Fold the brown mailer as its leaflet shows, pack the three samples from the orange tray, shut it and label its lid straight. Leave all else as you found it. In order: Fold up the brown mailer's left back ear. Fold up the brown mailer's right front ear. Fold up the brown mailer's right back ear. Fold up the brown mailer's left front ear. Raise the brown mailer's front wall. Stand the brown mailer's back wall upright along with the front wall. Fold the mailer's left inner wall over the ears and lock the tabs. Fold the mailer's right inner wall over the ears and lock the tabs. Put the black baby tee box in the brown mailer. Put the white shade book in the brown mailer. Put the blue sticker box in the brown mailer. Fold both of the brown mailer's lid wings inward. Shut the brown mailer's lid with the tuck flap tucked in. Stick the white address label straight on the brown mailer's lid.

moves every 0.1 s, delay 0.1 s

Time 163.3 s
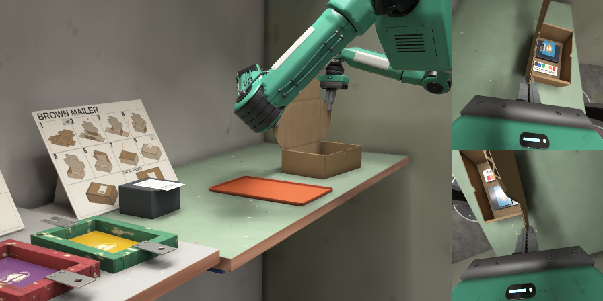C510 R591554787483597482430501572002e686523758 L539561725537575555583499444002e519536599

R505500491500519500500 L508501494500481500500
R504500491500519500500 L508501495500481500500
R503500491500519499500 L508501497500481499500
R503500490500519499500 L509501497500481499500e525520516
R503500490500519500500 L509501498500481500500
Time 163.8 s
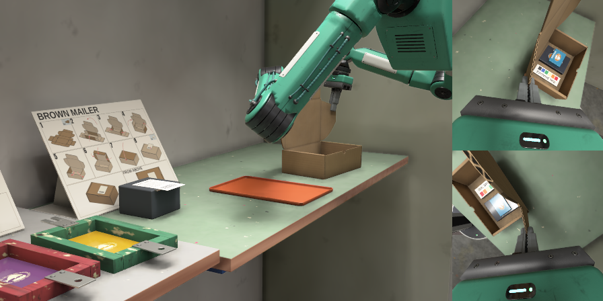C510 R594554784477597489459501591002e691527754 L543561723516575564597500476003e526542593

R502500490501519500500 L509501498500481500500
R501500490501519499500 L509501499500481500500
R500500489500519499500 L509501500500481500500
R500500489500519500500 L509501500500481500500
R499500489500518500500 L510501501500482500500
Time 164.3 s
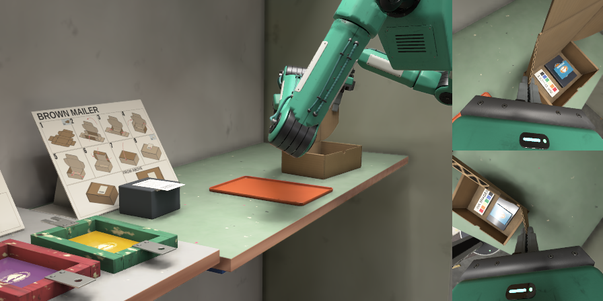C510 R595554779475597498494500600002e694532750 L548561723492575566599500512003e541552596

R499500489500518499500 L510501501500482500500
R498501489500519499500 L509501502500481500500
R497501489501519500500 L509501503500481500500
R497501490501518500500 L508501504500482500500
R496501490500518500500 L508501504500482500500
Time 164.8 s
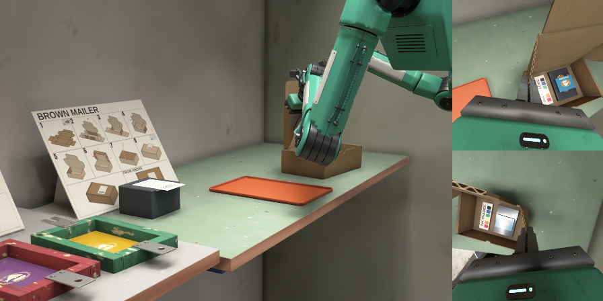C510 R594554775476597507529500596002e692537745 L552561724470575559589500546003e558559604

R495500490500518500500 L508500505500482500500
R495500490500519499500 L508500505500481500500
R495501490500518499500 L507500506500482500500
R496502490501517500500 L507501505501483501500e522497535
R501504490504511504500 L508503500504489504500e512498519
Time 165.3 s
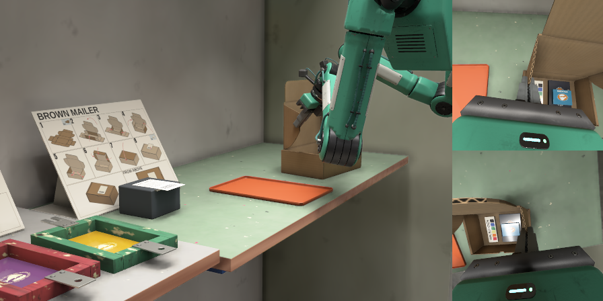C510 R592554770481597516563500578002e685542739 L556561727450575543565501576002e575561618

R507506489507503508500 L509506494507497508500
R513509487510499511500 L510509490510501511500
R514511486512499513500 L511511489511500513500
R513513487513500514500 L510513491512500514500
R512514489513499514500 L509514492512500514500
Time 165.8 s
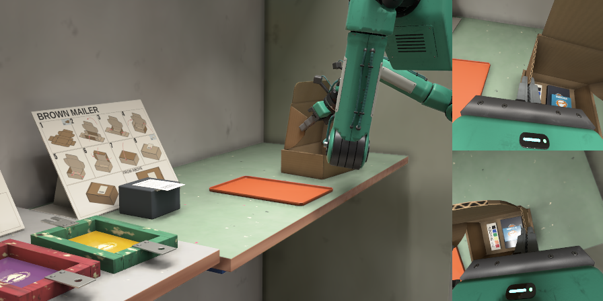C510 R596557766467590529568501574002e699547732 L560564725436559549560499580002e576563608

R511516490513499513500 L507515492512500514500
R510516490513499513500 L506515492511500514500
R509516490512499513500 L506515493511500513500e497499503
R508515491511499512500 L505514494510500512500
R506513493509500509500 L503512495508500510500
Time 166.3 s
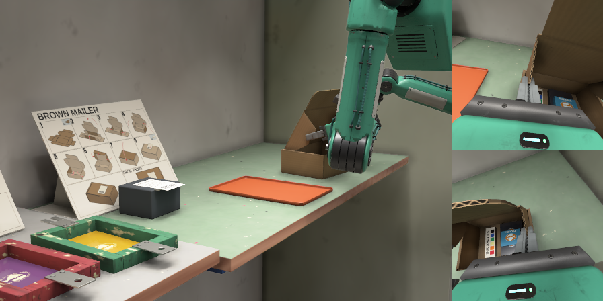C510 R602566761443567549567503574002e725550711 L565572721424526560561497579002e574563598

R504511494506500507500 L502510496506500508500
R501507496503499504500 L501506497
R500503497 L500503498
hold
hold
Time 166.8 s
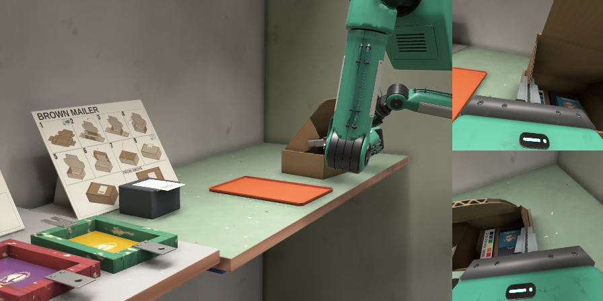C510 R604569760437557553566503575002e729550705 L566575720422514561562497579002e573562597

hold
L500501499500500500500
Re495505494
R500501497e489511479
R500502497e485513474
R500502497500501499500e483512474 L499501498500500500500
R501502497e481512474
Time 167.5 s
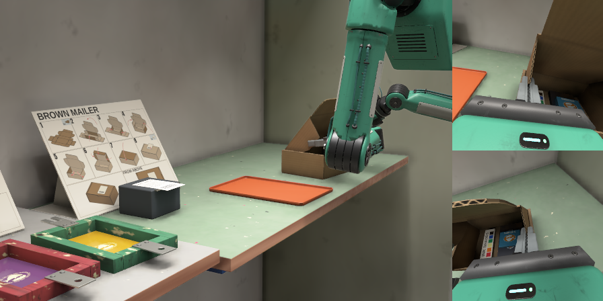C510 R604569760437557553566503575002e725554695 L566575721422514562562497579002e573562597

Re481510476
R501503498e487506488
Re494502502
hold
hold
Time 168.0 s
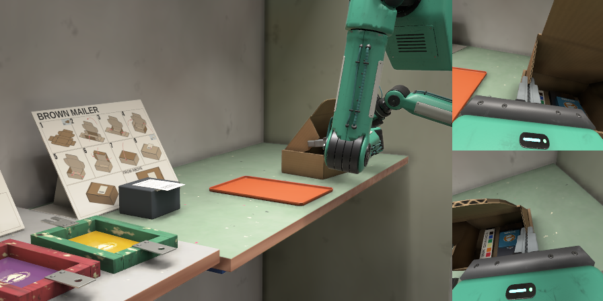C510 R604569760437556554567503575002e718559681 L566575720423514562562497578002e573563597

R500502498499500499528
hold
hold
hold
R502499497
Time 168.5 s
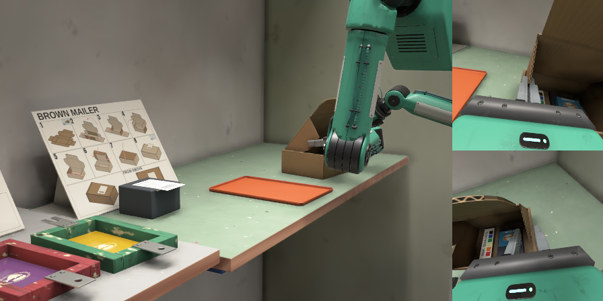C510 R604569759438557553566503575030e718559682 L566575720423514562562497578002e573563597

R506495494
R511489492501498498520
R515483490501495496500
R516479491501492494500
R515478494501488492500
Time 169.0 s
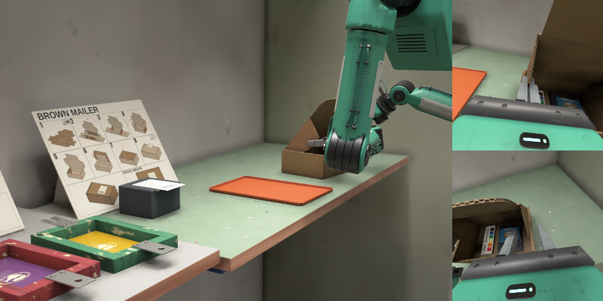C510 R608564757437559552564501577050e724557683 L566575720423514562562497578002e573563597

R513478497501485490500
R512478498501485489500
R511479497500485489500
R510479497500484489500
R511478497501484488500
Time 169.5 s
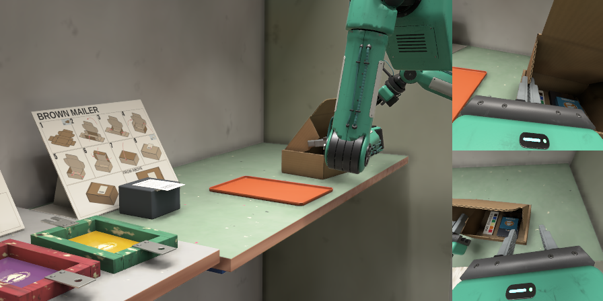C510 R617553756438569537542490590050e735547706 L566575720423514562562497578002e573563597

R511478497501484488500
R509479497501485489520
R504481498501485489500
R496483499501485489500e486482537
R489485500500484489500e475488535
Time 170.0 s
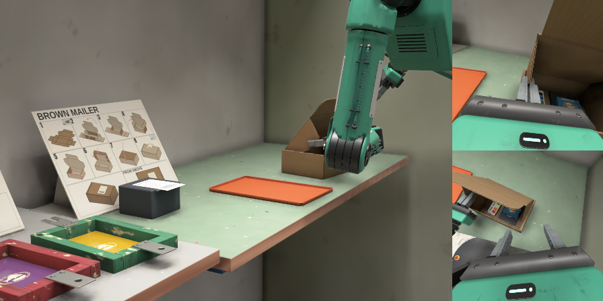C510 R622541755446582520508481598070e736531733 L566575720423514562562497578002e573563597

R484487500500484489500
R481487501501485489500
R481487501501485489500
R481487500500485489500
R480487500500484489500e464484528
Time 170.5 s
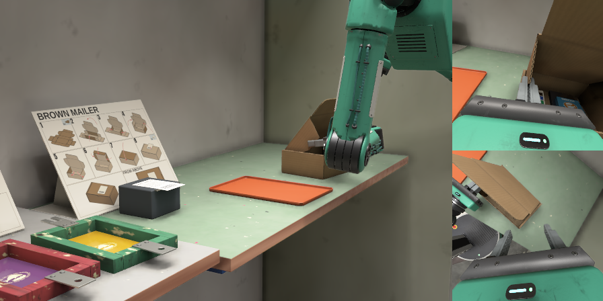C510 R615534757458590509479480596070e720528746 L566575720423514562562497578002e573562597

R480487500501484489500e469473531
R480488499501485489500e473465532
R479491497501485489500e474463529
R477496494501485489500e472466525
R474503491501484489500e470469520
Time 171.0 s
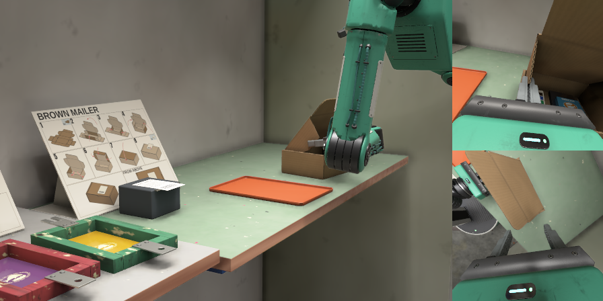C510 R603527757479598502446487583070e697511764 L566575720423514562562497578002e573562597

R473508488500484489500e468472516
R472511485500485490500e468473513
R474517482501487492500e470480508
R477524478501491494500
R484527479500494496500
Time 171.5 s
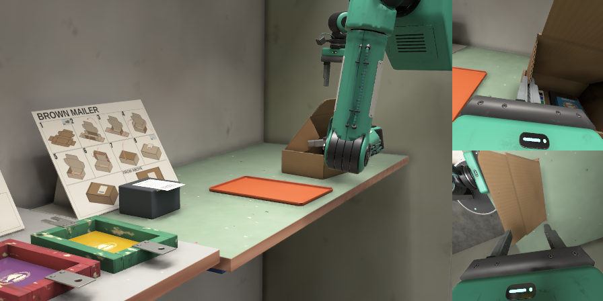C510 R591532752496600500426497567070e681500770 L566575720423514562562497578002e573563597

R494524485
R504519491
R510519491 L500501499
R511522490
R508528492
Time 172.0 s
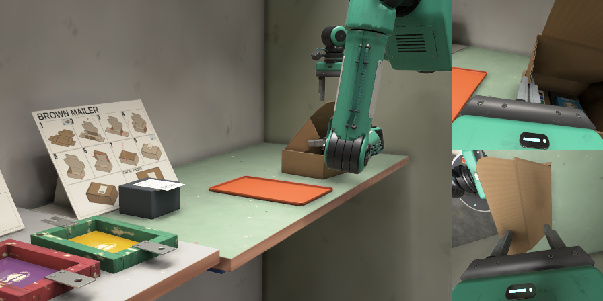C510 R589543745500600500423500563070e678505767 L566575720423514562562497578002e573563597

R504531495501500500500
R499530500
R495526504501500500494
R493522506
R492517506503500504482
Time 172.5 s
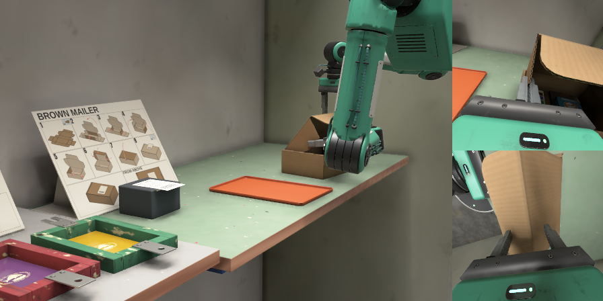C510 R590557744501600500423501563070e680511765 L566575720422514562562497578002e573563597

R493511505508501510500
R494509504512500514490
R494506504514500515488
R495504503511500513500
R497503501506500507500
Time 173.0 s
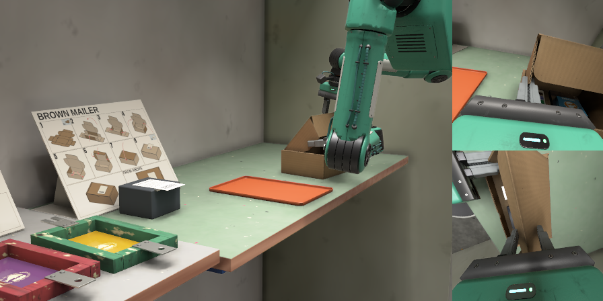C510 R587561747484598514424478562041e685513764 L566575720422514561561497579002e573563598

hold
hold
R498503501 L500501499501500500490
R498504502501500501500 L500501499501500500510
R498503502
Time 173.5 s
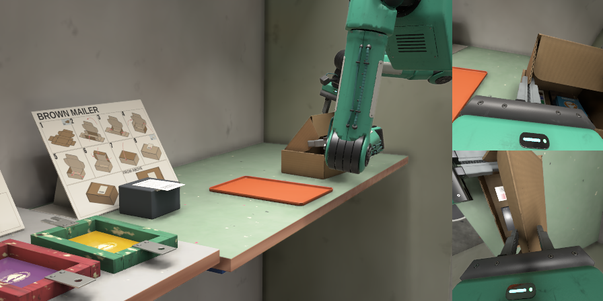C510 R586562747478596519426471560041e687514763 L566575720422514561561497579002e574563598

hold
hold
R499502500 L500501497
L507502491
L516502484
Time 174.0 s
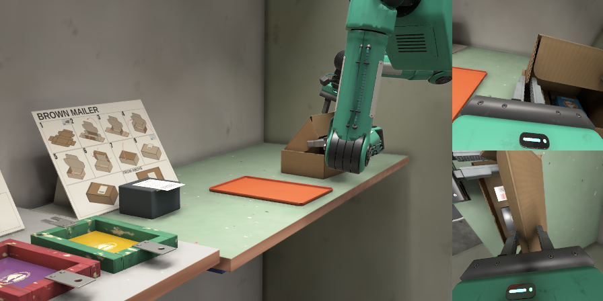C510 R586562748477596519426470560041e687514763 L566575720422514561561497579012e574563597

L526502474499501501500
R500502500501500501500 L531500467498501502512
R501505498503500503500 L525498464496502505500e507499486
R503508497505501506500 L514495465493503508500e497498485
R505513495509501510500 L502493466490505512500
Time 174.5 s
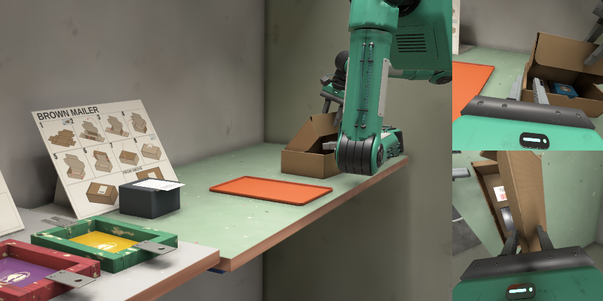C510 R586562748476595520426468560041e688515763 L578575707423513562563502578024e578562587

R507517494512500512500 L496492467488506513500
R508519493513500514497 L493492466487506514500
R507520494513500514509 L491492466488505514500
R507521495512500514500 L485495465489505513500
R506520495511500512510 L477497464490504511500
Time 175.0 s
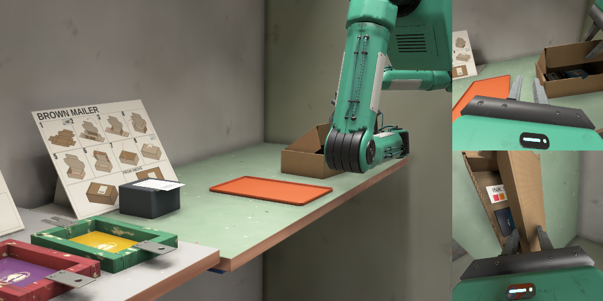C510 R589570745455581537437442552041e700522757 L577570689427510567566533567024e568557571

R506514495503500502505e512498498 L468500462491503509500e466479477
R505508495493500491503 L462501460493503508500e461474476
R504504494488500486500 L458502459493503508500e461470476
R504503494487500485510 L458503459493503508500e464468477
R505504493487500484500 L459502460493503508500e465465479
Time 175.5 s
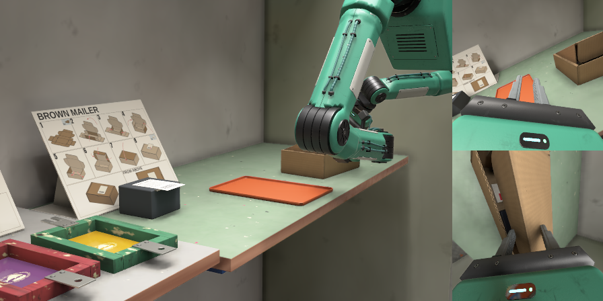C510 R592575743456582537437442552055e703523756 L560569670430509571563554555024e548542553

R506507493487500484500 L459502460494503508500e467463482
R505509494486500484500 L459502459494502507500e468461484
R504510495486500484500 L459502459493502507500e470459487
R503510496487500485500 L459502459493502508500e472458490
R502511496488500486500 L459503459493503508500
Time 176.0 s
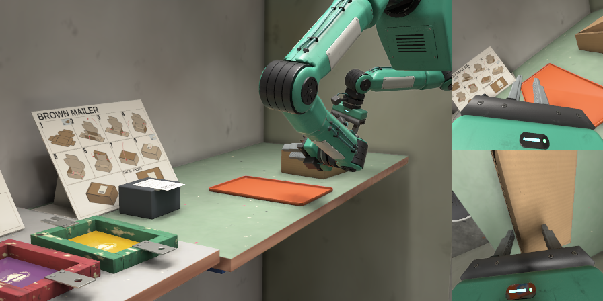C510 R595578741481597516425476561060e694519760 L539569649433509574558569544024e529518540

R501512497490501488500 L459502460493503508500
R500511498493501491500 L458502460493502507500
R500509498496500495500 L458502459493502507500
R500506499 L458502459493503508500
R500499499 L459502459493503508500
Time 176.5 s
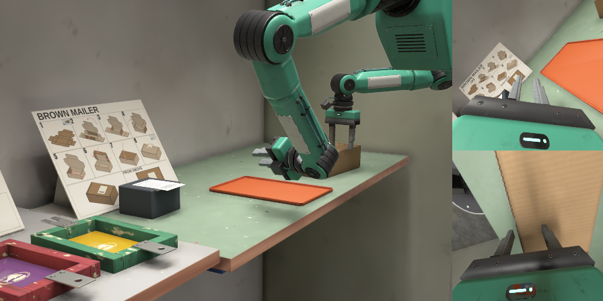C510 R596583740500600501423500564060e687519760 L517569628437510577549581530024e517493537

R499490499 L459503459493502508500
R495479502 L459502459493502508500
R491470505 L458502459493502507500
R483465511 L458502459493503507500
R477465516 L459503460493503508500
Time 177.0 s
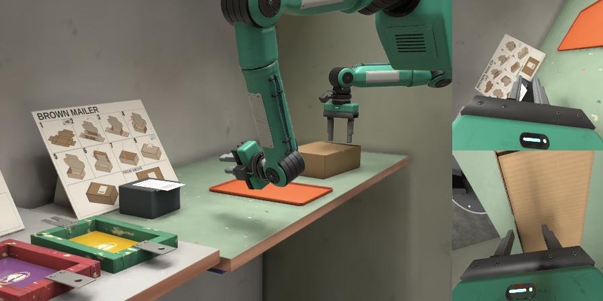C510 R594575742500600500423500563060e685517762 L495570607440511579538591516024e512477538

R474468519 L461506466492503508500
R476474518 L464510475492503509500
R482482513 L470515490491503510500
R489489508 L478521503490504510500
R495495503 L486519508492503508500
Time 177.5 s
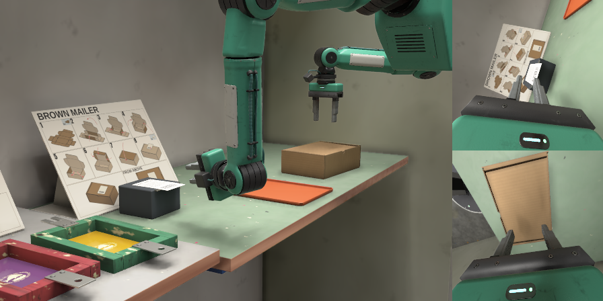C510 R582559751500600500423500563060e675510765 L476573593443514581524597500024e511475538

R498498500 L492514507495502506500
L496508504497501503500
hold
hold
hold
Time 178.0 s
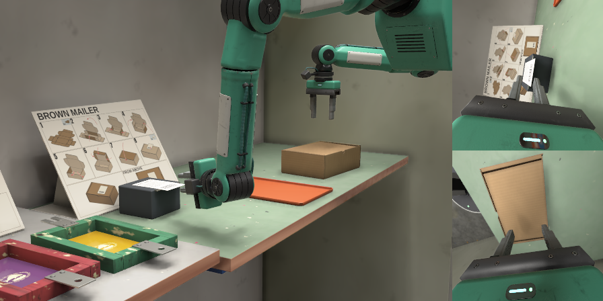C510 R581558752500600501423500563060e674509765 L472579597445516582514598490024e512480538

hold
hold
L500503499
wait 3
L495505505501500500496
L489509512501500500490
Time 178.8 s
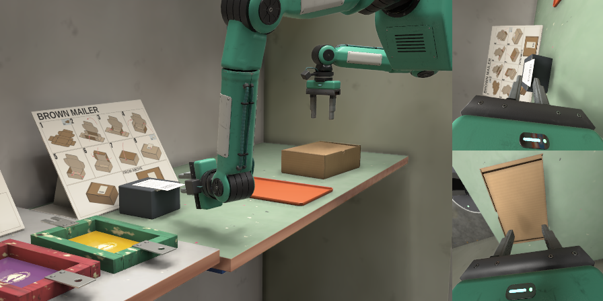C510 R581558752500600501423500563060e674509765 L472579597445516582515598490022e512482538

L485511518
L483511520
L487508516
L491505510
hold
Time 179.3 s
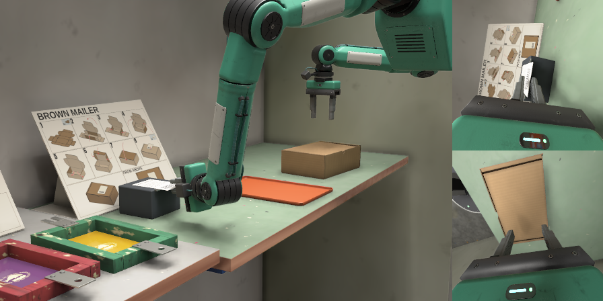C510 R581558752500600501423500563060e674509765 L465583606445516582514599491014e513488539

hold
hold
L499502499500499500497
L499502499
L500502499501500500497
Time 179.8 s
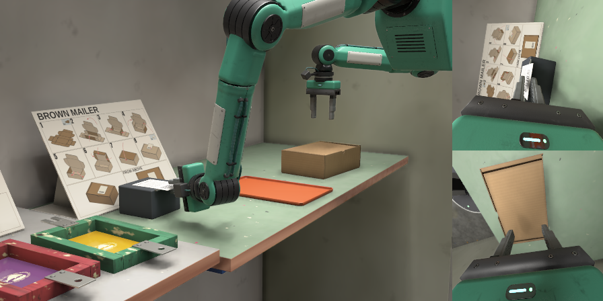C510 R581558752500600501423500563060e674509765 L464583607445516582515599491011e513488539

hold
L499502498500500500497
hold
hold
hold
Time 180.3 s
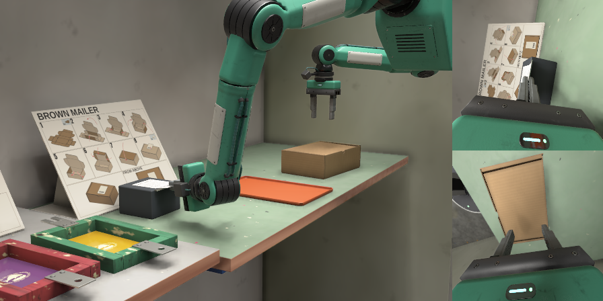C510 R581558752500600501423500563060e674509765 L464583607445515582514599492001e513488539

hold
hold
L500500497
L501495496
L502486495
L506480496
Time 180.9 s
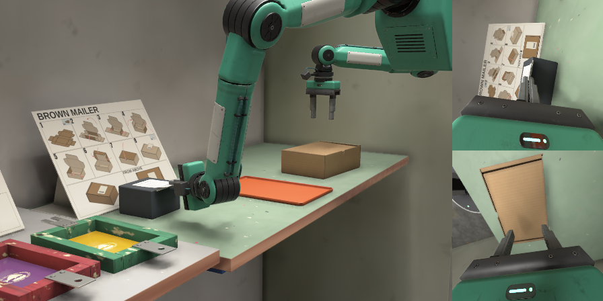C510 R581558752500600501423500563060e674509765 L464582607445515582514599491000e513486539

L512478504
L519482513
L526489524500501500500
L533494533500502500500
L537497537
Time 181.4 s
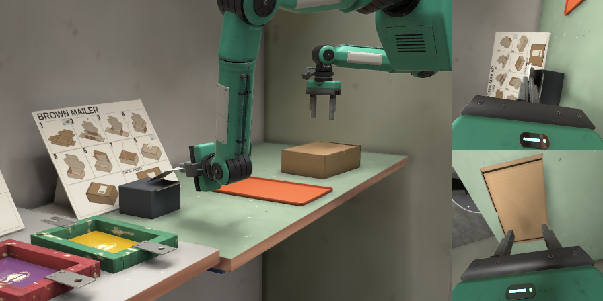C510 R581558752500600501423500563060e674509765 L473572612445516582515598491000e510476539

L538498539501502500500
L539498539
L539498539500502500500
L539498539500502500500
L538498539
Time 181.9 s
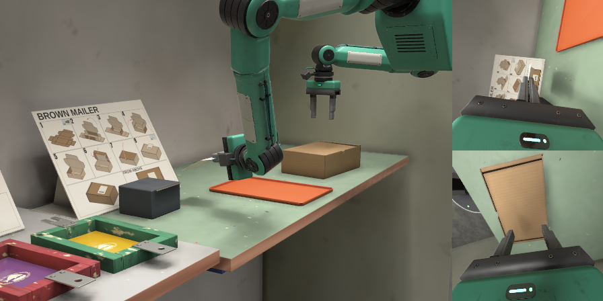C510 R581558752500600501423500563060e674509765 L493569633447516583514599490000e512482539

L539498539501502500500e506534507
L539498539
L539498540500502500500
L539498539
L539498538500502500500
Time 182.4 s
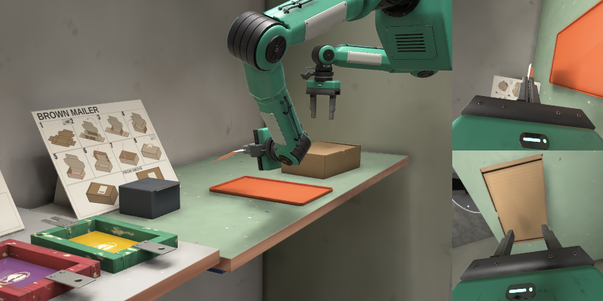C510 R581558752500600501423500563060e674509765 L516567658449515585514599490000e517503542

L539498538
L539498538500502499500e516549526
L539498539e516549531
L539498539500502500500
L538498539
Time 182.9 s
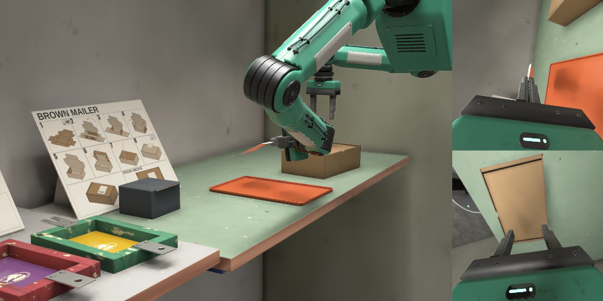C510 R581558752500600501423500563060e674509765 L537566679451516586514598490000e526526553

L538498539501502500500
L537500540501502500500e523543546
L536500540500502500500e523539550
L536501540500502500500e524536552
L536501540500502500500e526532553
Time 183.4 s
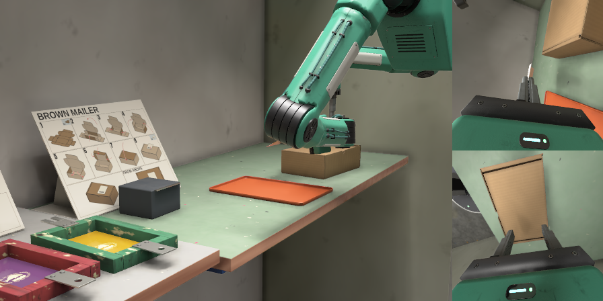C510 R581558752500600501423500563060e673509765 L557564701453515587513599490000e539546572

L536501541500502500500e528528555
L535500541500502500500e529524555
L536501540500502500500e529521556
L535501540500502500500e530517556
L535502540e530513555
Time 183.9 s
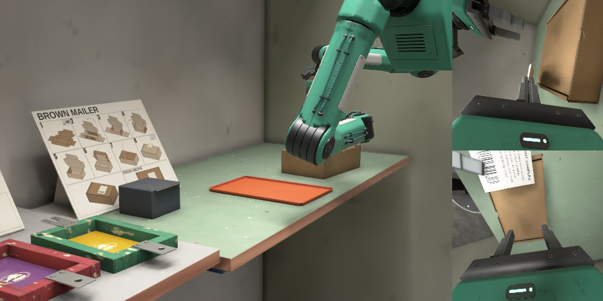C510 R581558752500600501423500563060e673509765 L574565722455515588513599489000e550556590

L532504536
L528506531500501500500
L520507522
L512506512
L505504504
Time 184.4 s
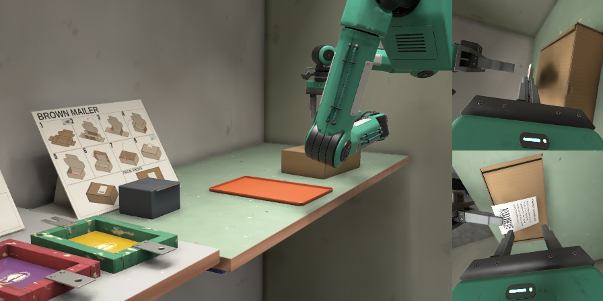C510 R581558752500600501423500563060e673509765 L590567741457515589513599489000e564560609

hold
hold
hold
hold
hold
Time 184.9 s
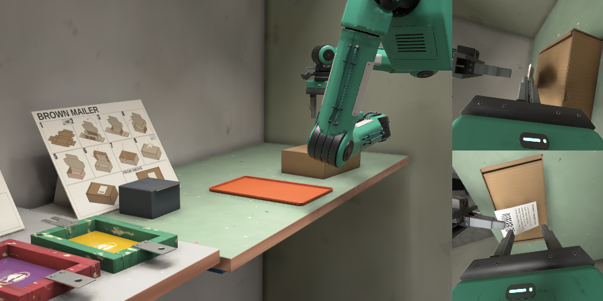C510 R581558752500600501423500563060e673509765 L591568742457516589513599489000e565560611

L500500499
hold
L500500498
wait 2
R498507499500500500460 L501509501
R496514500500500500460 L502518503500499499500
R494525501500500500460 L501521502
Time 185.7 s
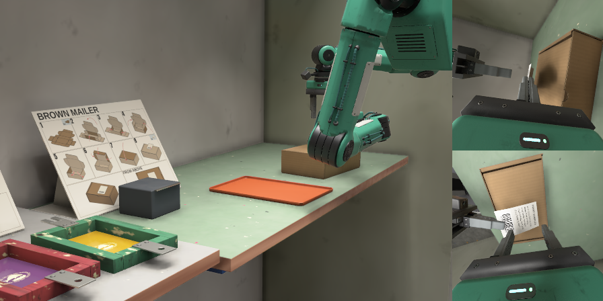C510 R581559752500600501423500563055e673509765 L591569742457516589513599489000e566560611

R492533502500500500467 L500520500500499500500
R491538502500499500500 L500516499
R491537503 L500511499
R495531501 L500506498
R498524499
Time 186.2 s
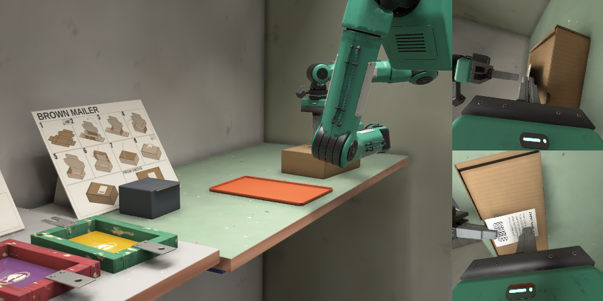C510 R577575754500600500422500563000e670515761 L592577744456516588513598489000e568561612

R500517498
R501513498 L500500499500500500512
L500499499e500498514
L500498498
L502498496
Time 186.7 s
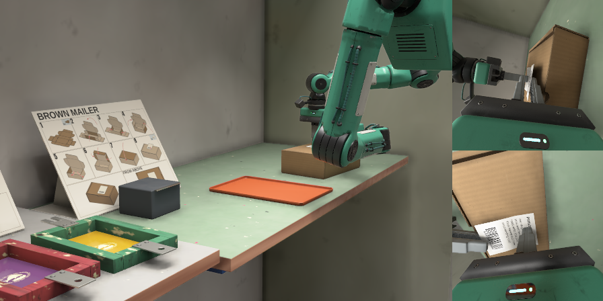C510 R576582754499600501422499563000e669518759 L592577743456516588513598489012e568561613

L506499493
L512498486
L515496478501500500528
R501502498 L511493468
R504496495 L504488460500500500500
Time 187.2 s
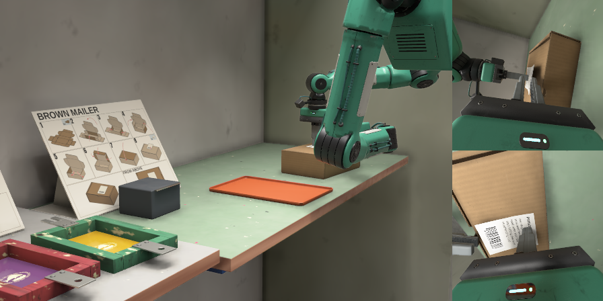C510 R576582754500600501422499563000e669518759 L597576738456516588514599489023e569561609

R514494487 L499483454
R522496480 L496481450e487496472
R519506483 L495481451
R509513491 L493483456
R502505496 L494489467
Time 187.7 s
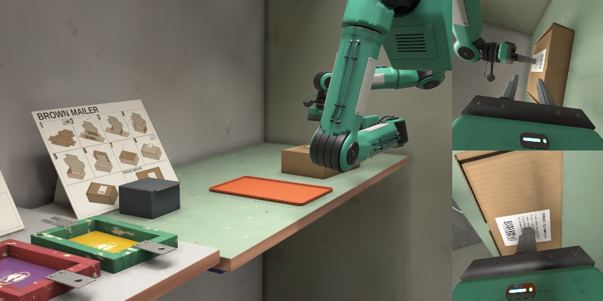C510 R583582749500600500422499563000e676519760 L596567715456516589514598489040e563560589

R503495495e504494505 L495494479
R513493487 L498497490
R522495481
R519506483
R509514491 L500501498
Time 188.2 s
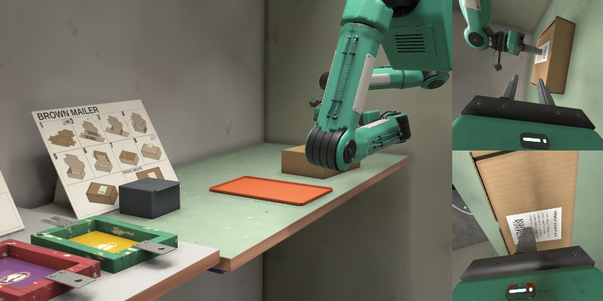C510 R589581744500600500422500563000e681519760 L595563705456516588514598489040e560558580

R501513496
R499506498
R499502498
R499494498
R499481500
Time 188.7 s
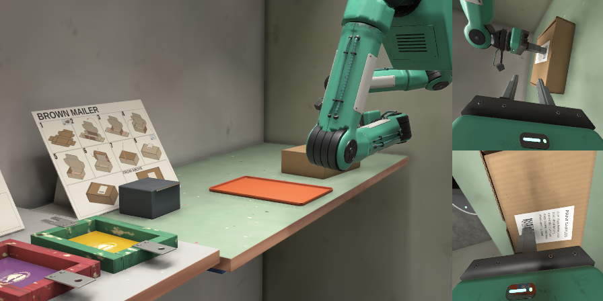C510 R591583743500600500422500563000e682520760 L595563705456516588513599489040e560558580

R499467503500500500540
R500458506500500500540
R500454510500500500540
R501458512500500500525
R501465511
